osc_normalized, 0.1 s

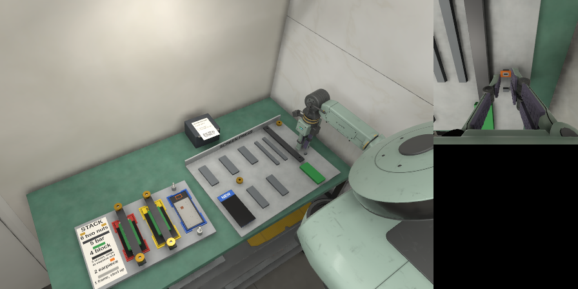R 627 -356 39, 0 0 -100, 4 -100 0, 20. Base. Camera 62 479 1021, 56 -39 -73, -53 -84 4

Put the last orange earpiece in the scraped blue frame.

[0.009, 0.062, 0.090, 0.000, 0.000, 0.000, 0.70, 0.000, 0.000, 0.000]
